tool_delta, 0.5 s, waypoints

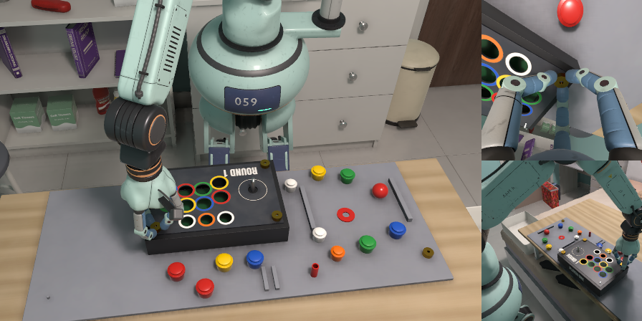R -159 727 565, 0 100 0, -99 -1 -17, 15, tips 0 -16 146, 14 6 146, -12 9 146. Base. Camera 1583, 0 70 71, 100 -1 0

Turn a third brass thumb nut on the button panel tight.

R500499499500500546485t500511495i484495491m510486492 B500500500
